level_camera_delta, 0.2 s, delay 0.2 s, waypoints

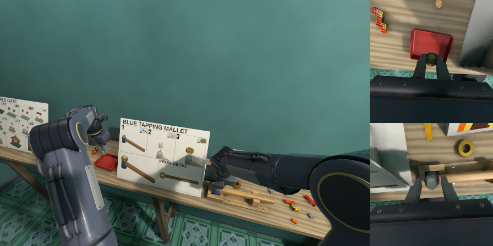R 138 593 366, 7 97 25, 97 0 -24, 40. L -411 580 539, 0 100 0, 97 -1 -25, 19. Base. Camera 680, 0 60 80, 100 0 0

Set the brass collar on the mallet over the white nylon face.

R505480500500501500500 L499500500500500500482 B500501500
